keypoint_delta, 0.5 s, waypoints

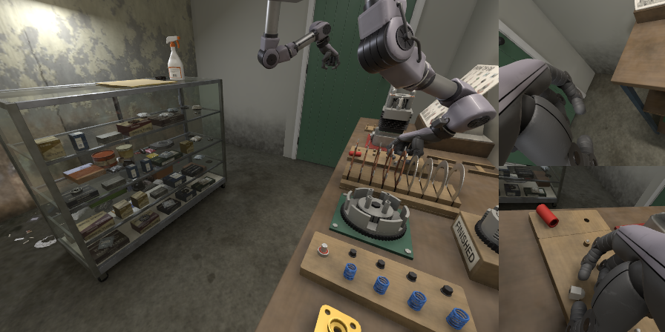R 520 315 646, -24 96 -11, -25 5 97, 13, tips 15 26 108, 23 66 109, 5 43 74, -11 40 66, -27 37 59. L 464 56 1332, 0 100 0, -94 0 -33, 13, tips 15 -27 109, 23 -66 110, 5 -43 74, -11 -40 66, -27 -37 59. Base. Camera 1143, 0 46 89, 100 -1 0

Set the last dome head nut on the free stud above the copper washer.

R495520504498499506501499498t500500500i500500500m500500499r500500500l500500500 L500500500496500498504500501t500500499i500500500m500500500r500500500l500500500
